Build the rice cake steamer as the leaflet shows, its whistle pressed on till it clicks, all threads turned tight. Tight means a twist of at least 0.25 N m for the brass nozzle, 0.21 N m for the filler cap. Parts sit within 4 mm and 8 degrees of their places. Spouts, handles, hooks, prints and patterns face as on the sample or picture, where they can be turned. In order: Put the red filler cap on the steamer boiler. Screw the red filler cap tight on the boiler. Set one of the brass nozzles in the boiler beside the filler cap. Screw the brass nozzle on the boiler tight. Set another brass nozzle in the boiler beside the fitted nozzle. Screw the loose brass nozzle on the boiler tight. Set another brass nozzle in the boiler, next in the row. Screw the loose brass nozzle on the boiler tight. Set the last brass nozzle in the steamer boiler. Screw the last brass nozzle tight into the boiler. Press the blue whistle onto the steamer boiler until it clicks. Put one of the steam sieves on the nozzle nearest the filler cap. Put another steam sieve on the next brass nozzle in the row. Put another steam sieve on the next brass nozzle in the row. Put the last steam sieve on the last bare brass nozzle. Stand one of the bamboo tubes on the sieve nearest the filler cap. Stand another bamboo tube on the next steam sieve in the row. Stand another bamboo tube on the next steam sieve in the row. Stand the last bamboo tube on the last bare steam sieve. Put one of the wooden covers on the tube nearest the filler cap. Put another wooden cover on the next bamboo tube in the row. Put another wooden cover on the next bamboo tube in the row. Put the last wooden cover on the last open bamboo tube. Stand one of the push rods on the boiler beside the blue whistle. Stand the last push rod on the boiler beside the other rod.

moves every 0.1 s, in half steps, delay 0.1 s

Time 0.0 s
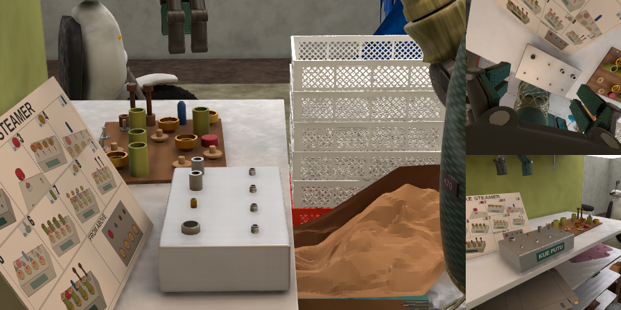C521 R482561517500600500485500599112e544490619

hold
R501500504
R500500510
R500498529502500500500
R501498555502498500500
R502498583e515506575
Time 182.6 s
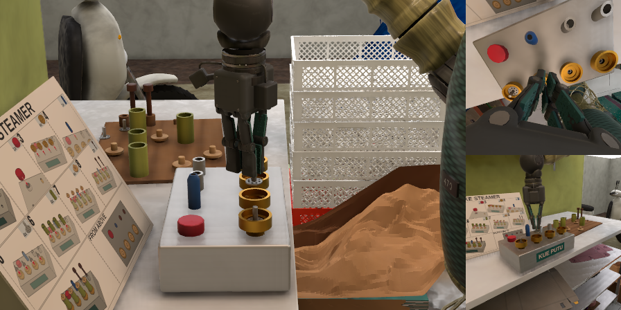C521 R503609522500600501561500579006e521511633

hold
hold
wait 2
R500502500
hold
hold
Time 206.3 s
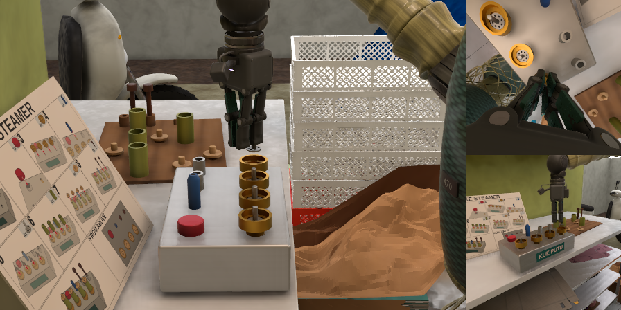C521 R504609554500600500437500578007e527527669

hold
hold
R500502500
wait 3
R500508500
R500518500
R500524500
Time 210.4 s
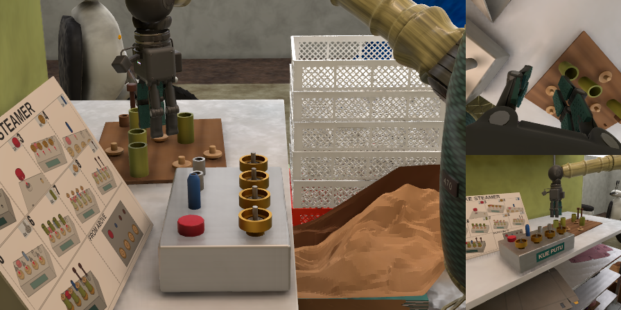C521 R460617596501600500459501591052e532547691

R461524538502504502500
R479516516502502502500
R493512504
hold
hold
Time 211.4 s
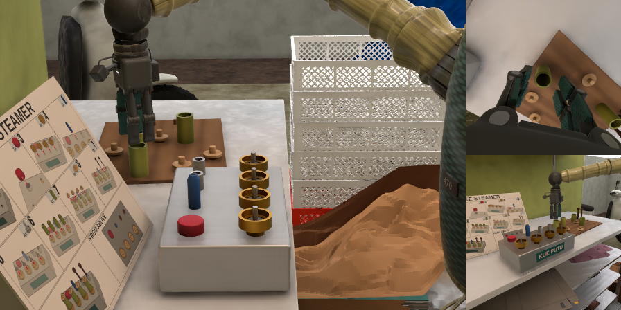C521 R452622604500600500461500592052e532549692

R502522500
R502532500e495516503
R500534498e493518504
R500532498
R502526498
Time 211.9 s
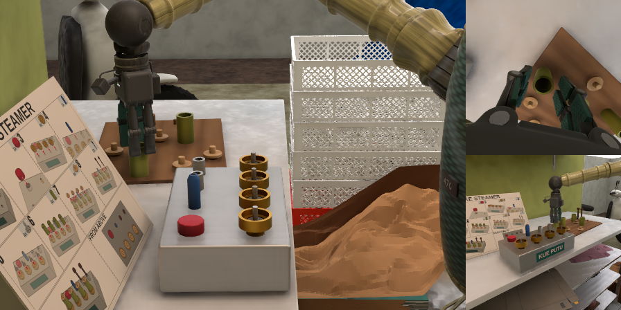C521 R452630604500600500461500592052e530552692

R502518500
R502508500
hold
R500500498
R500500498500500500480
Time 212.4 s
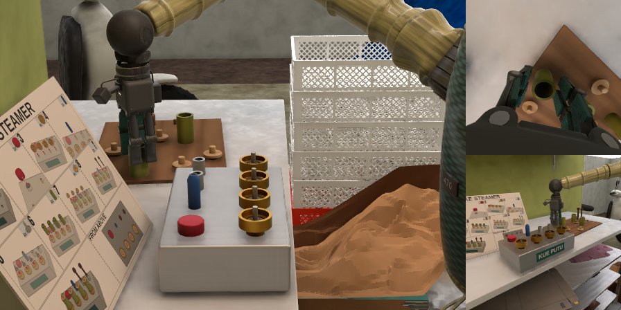C521 R452633604500600500461500592052e530552692

hold
hold
hold
R500498500
hold
hold
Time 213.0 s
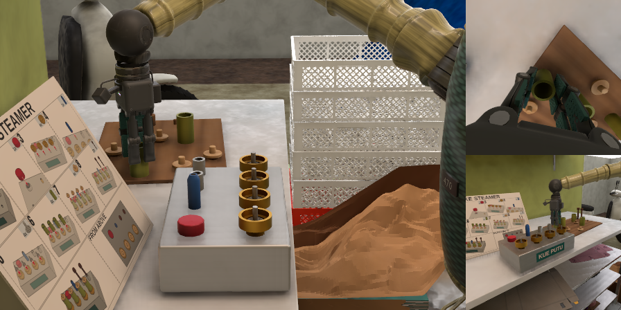C521 R452633604500600500461500592034e530552692

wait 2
R502494498
R502486498
R503476495
R510464480
R520450459e499478486
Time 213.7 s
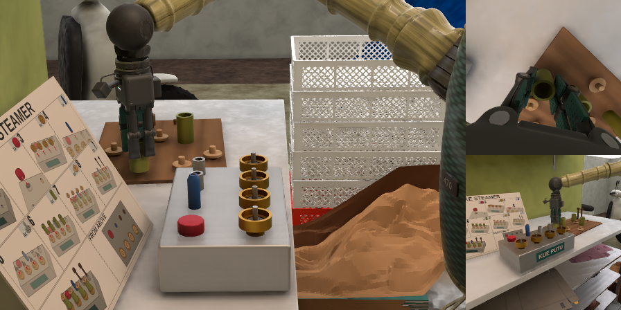C521 R453628602500600500461500592034e530550692

R535438432e493466473
R547428409e490452459
R555424395e486444448
R558426391e486442442
R558432391e485442436
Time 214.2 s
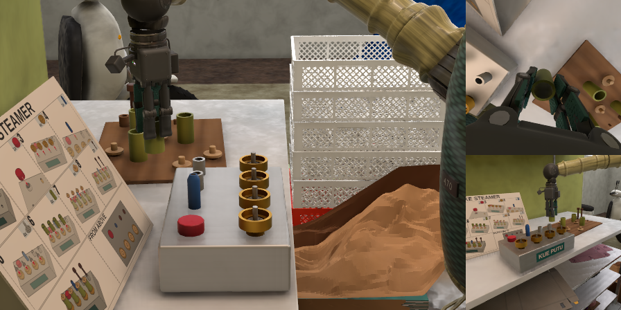C521 R465609578500600500461499592034e528537680

R558442391e484446432
R557454389e483448426
R557468389e481454424
R557482389e480458420
R556492391e479464416
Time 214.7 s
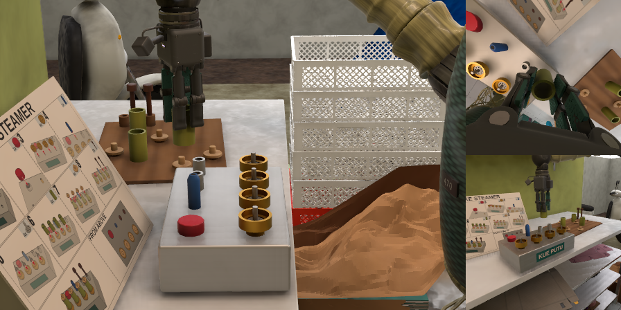C521 R481599549500600501461499592034e523523660

R557498389e478468413
R557500389e480470408
R557504389e483472405
R556506391e485476403
R554510393e487480403
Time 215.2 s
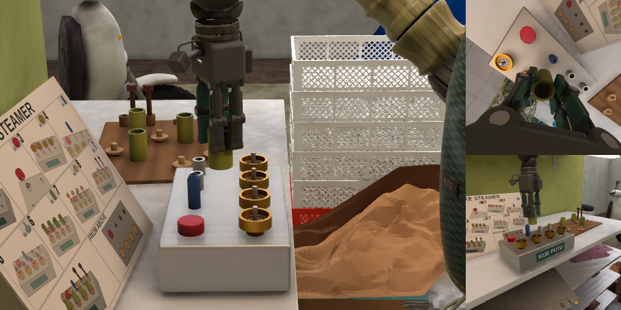C521 R496599519500600501461499592034e518515634

R549514400e489484406
R540516423e491492426
R528514447e494498450
R513512475e495502475
R502510491
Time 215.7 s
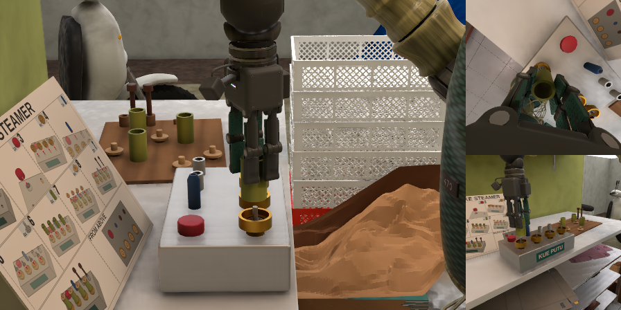C521 R506602501500600501461499592034e517512616

hold
R500502500
hold
hold
hold
R500510500
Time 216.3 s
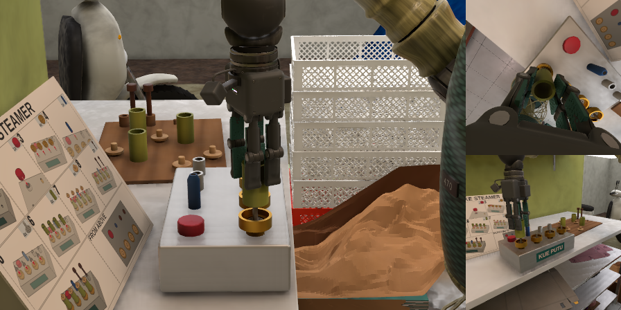C521 R506603501500600500461500592034e516513616

R500522500
R500524500
R500518500
R500510500
R500506500
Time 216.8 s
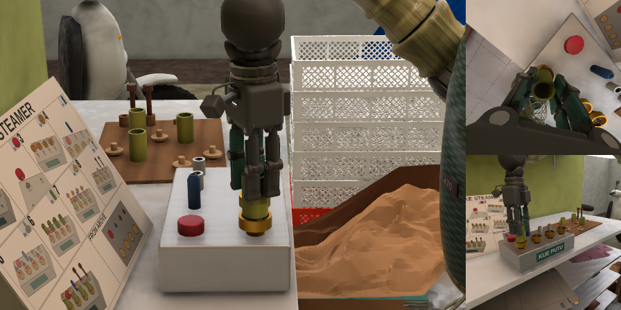C521 R505608501500600500461500592034e515514615

R500508500e494506499
R500510500e494506499
R500508500e496504499
R502506498e498502498
Re500502498
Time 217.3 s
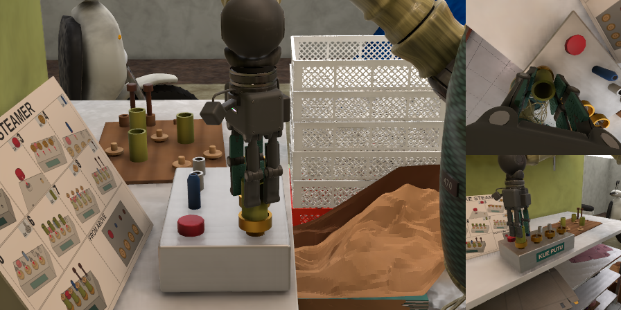C521 R506610501500600500461500592034e514515615

hold
hold
hold
R500500500500500500513
hold
hold
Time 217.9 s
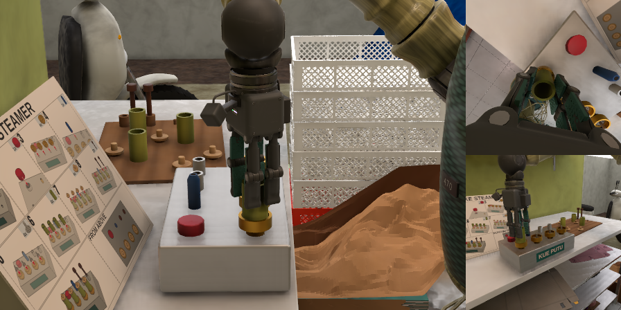C521 R505611501500600500461500592047e514515615

hold
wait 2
R500490500
R500476500
R500454500e512486510
R499440504e516484517
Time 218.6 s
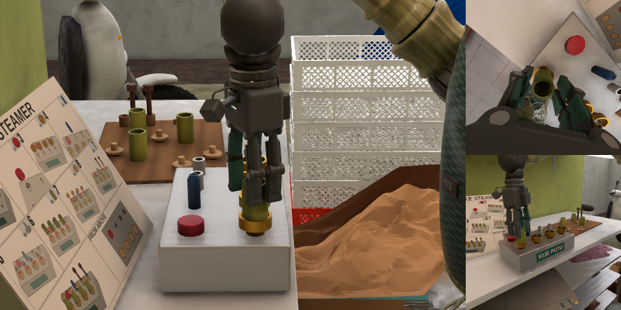C521 R505607501500600500461500592048e516513616

R492452522e514490530
R482472542e509500547
R465490572500502500500e506510572
R454498597e509518594
R449502612500504500500e511524604
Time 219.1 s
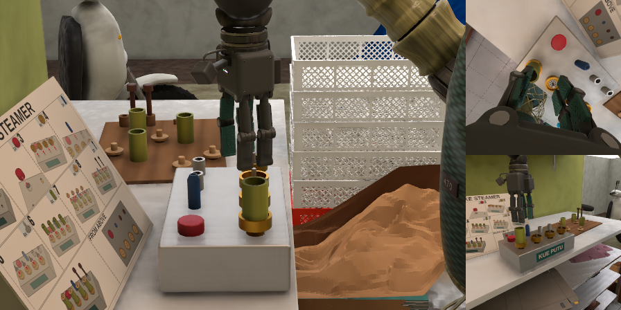C521 R500598513500600500462500593048e519514632

R448504616500504500504e515526605
R448508616502506500500e518530602
R449514614502508500500e519534596
R447518615502508502500e523536593
R448522616502508502500e524538591
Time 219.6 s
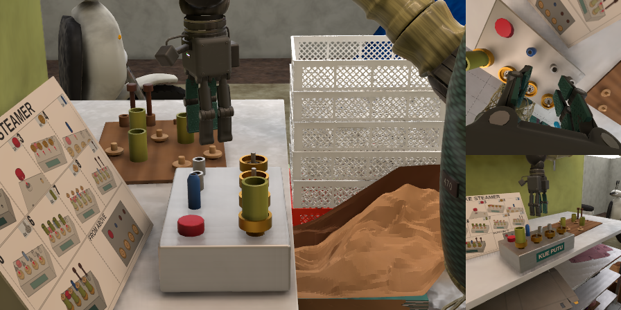C521 R484601547500600499468501595052e523523660

R446528619502508502500e526544589
R446532617502508500500e527546582
R446534617502510500500e528546578
R447534615502510502500e529546572
R447534615502508502500e528548568
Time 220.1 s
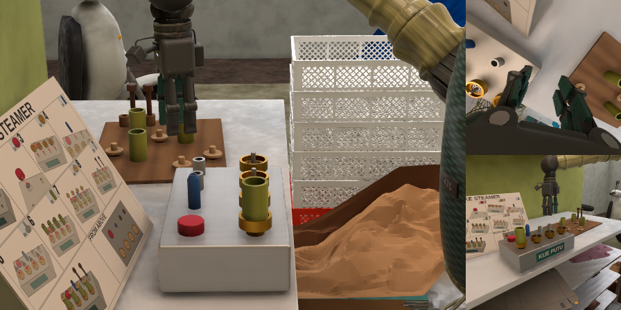C521 R471609576500600500475501597052e531536682

R445536615502506500500e529548564
R446534617500506500500e528546558
R446532617500506502500e529546553
R449526612502504502500e525542546
R452524605e522538536
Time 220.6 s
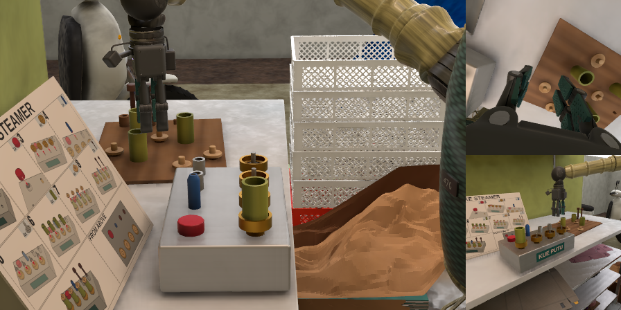C521 R457618608500600499480501598052e538549698

R459518582502502502500e515526525
R472514555e509518516
R485508527
R496506509
hold
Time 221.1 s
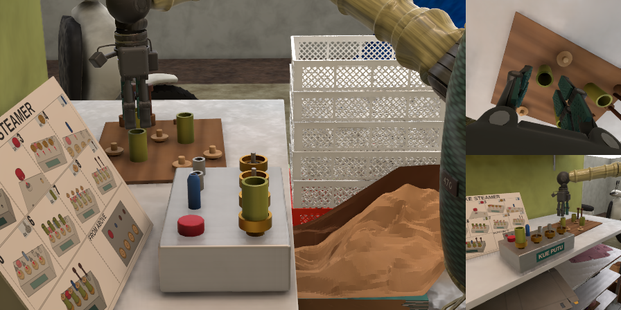C521 R450622625500600500481500598052e541554702

hold
R500498498
hold
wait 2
R500510498
R500522498
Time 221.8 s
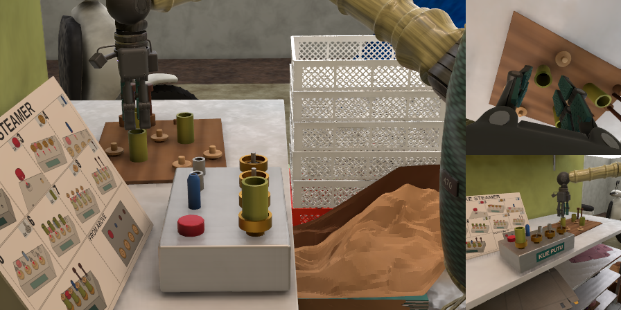C521 R450623625500600500481500598052e541554702

R500530500
R502532500
R502532500
R500528498
R500518500
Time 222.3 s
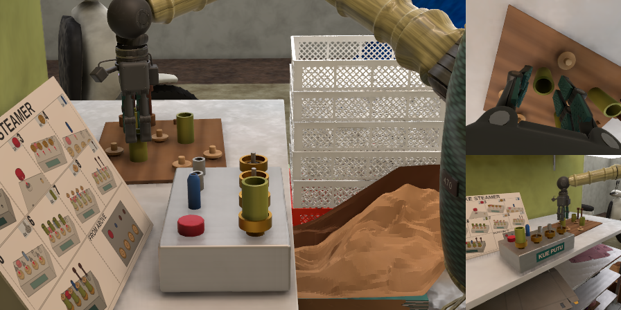C521 R450631625500600500481500598052e540556702

R502508500
R502502498
hold
R500498498500500500480
hold
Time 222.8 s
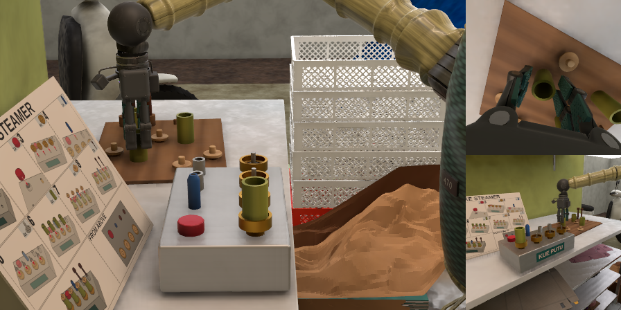C521 R450633625500600500481500598051e539556702

hold
hold
hold
hold
R502490500e502502502
R502474498e502502502
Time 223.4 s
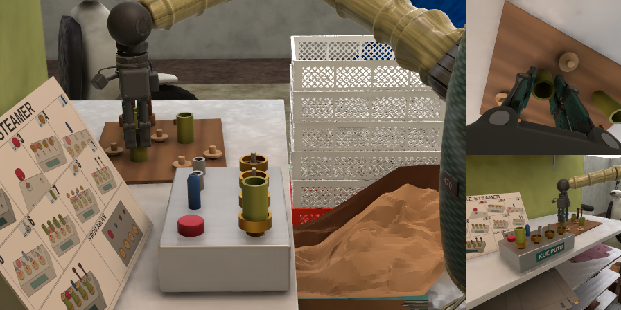C521 R450632625500600500481500598034e540556702

R503444493
R509416484
R522398459
R534396434e501452475
R546410413e494452469
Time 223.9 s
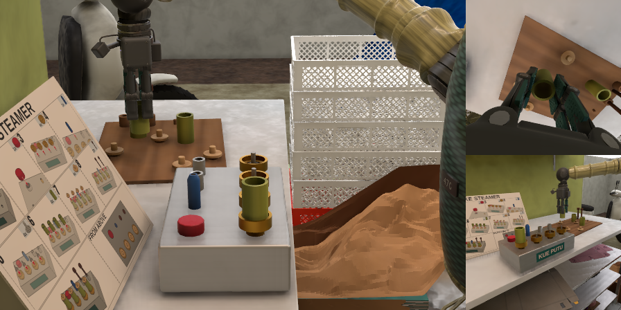C521 R454611617499600500481500598034e541548699

R553430400e488448462
R557458395e483452456
R558482393e478458453
R558498393e476462452
R558502393e473462446
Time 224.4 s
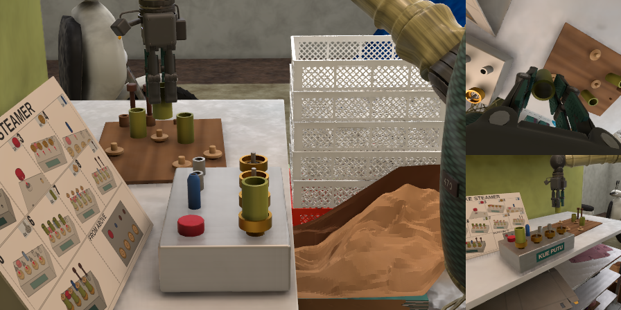C521 R469600589499600501481499598034e537535687

R558502393e472462442
R558502393e473462436
R558502393e472462432
R558502391e473460426
R556500393e474460422
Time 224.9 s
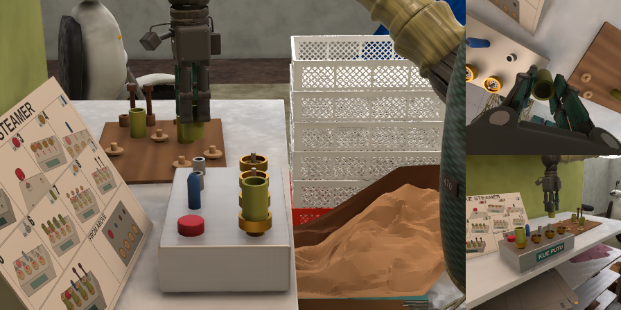C521 R484600560500600501481499598034e530524669

R558502393e475464417
R558502393e476466413
R556502393e478466409
R555500395e482468408
R550502404e485474415
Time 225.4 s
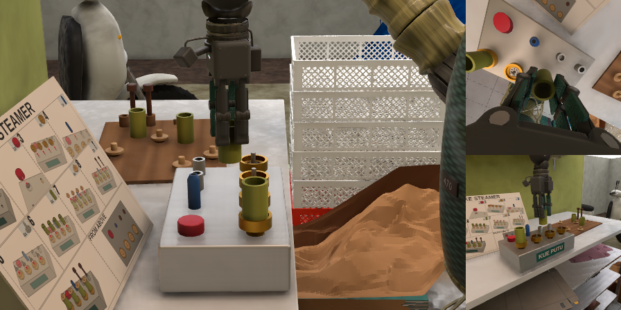C521 R500600531500600501481499598034e524513645

R540502425e489482433
R526502448e493490453
R513506475
R504510491
R500512498
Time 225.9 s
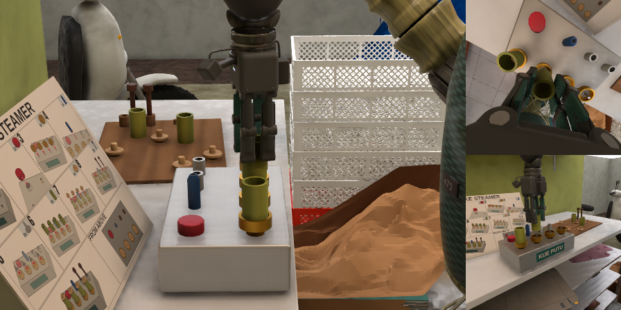C521 R506602520500600500481500598034e523510634

R500512500
hold
hold
hold
R500510498
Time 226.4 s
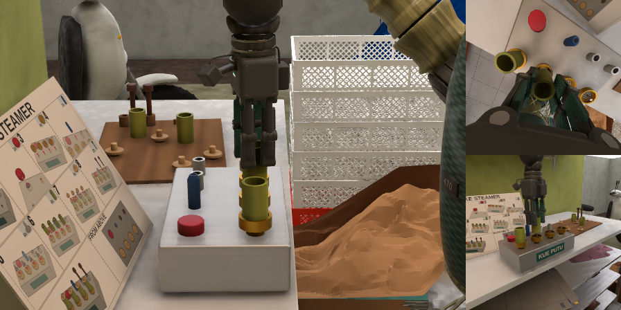C521 R506603520500600500481500598034e522511633

R500522498
R500524500
R500516500
R500510500e492508500
R500508500
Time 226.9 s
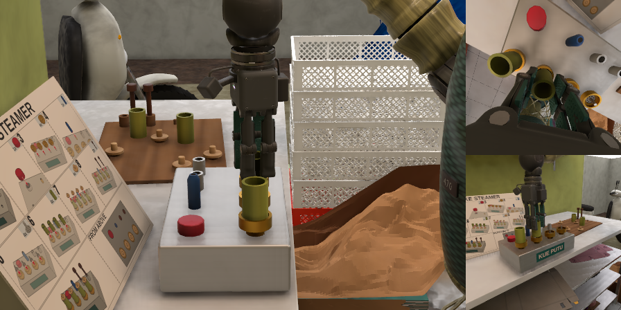C521 R506608519500600500481500598034e520512632

R500508500
R502508500
R502508500
R500508500
hold
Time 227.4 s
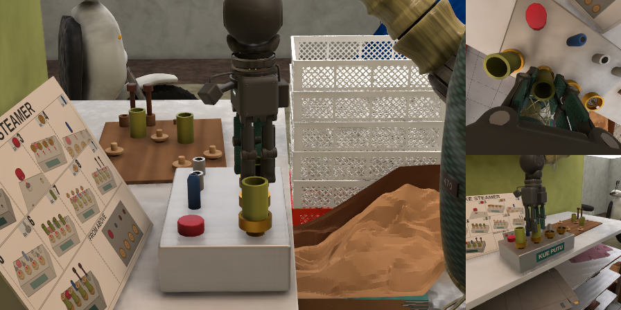C521 R506610520500600500481500598034e520513632

hold
hold
R500500500500500500513
hold
hold
hold
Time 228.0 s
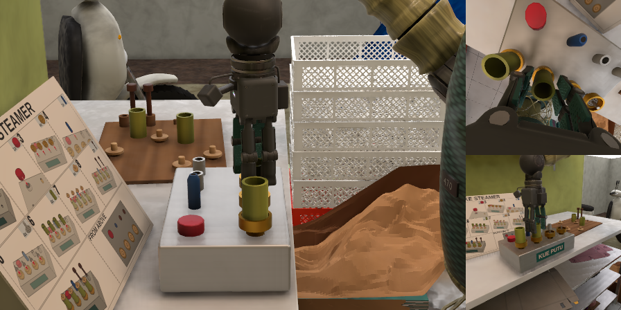C521 R506610520500600500481500598047e520513632

hold
hold
R500490498
R500476498
R500454500e514490509
R501440504e518488517
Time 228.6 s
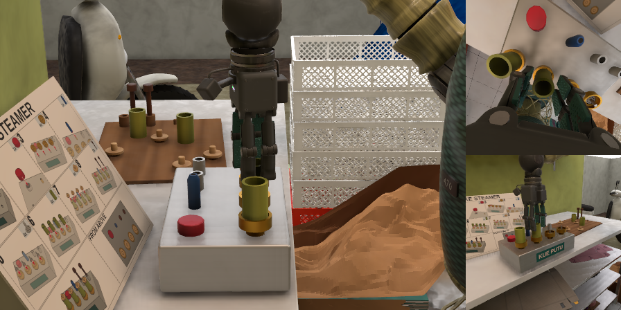C521 R506605519500600500481500598047e521511633

R495450524e518494531
R489472545e516502548
R481490577e517516576
R474498603e522526600
R471502618e528536611
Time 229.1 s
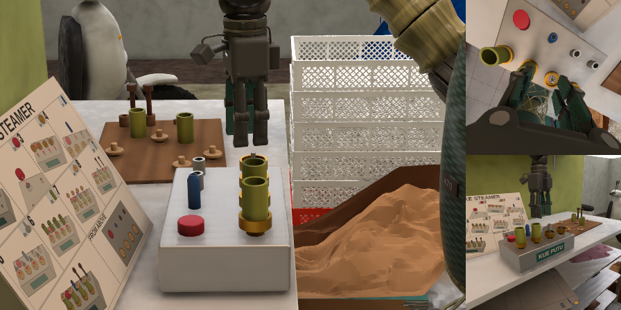C521 R502598536500600500481500598047e527514650

R469504622502500500504e533540612
R468510625502500500500e536546611
R470514624e538550607
R468518627e541558604
R469522622e542562598
